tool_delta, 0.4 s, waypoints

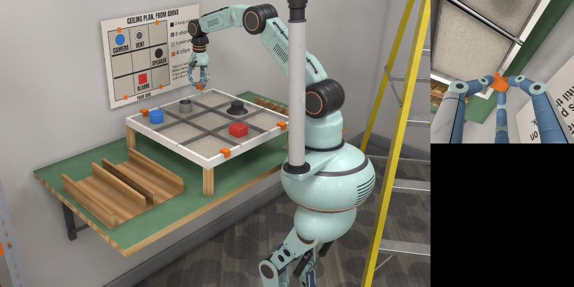R -70 707 1925, -1 100 2, -68 -2 73, 27, tips 0 -26 147, 18 9 148, -17 8 148. Base. Camera 891, 0 47 88, 100 0 0

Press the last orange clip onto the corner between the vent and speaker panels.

R502501514500500500485t500508498i486494493m515494493 B500500500
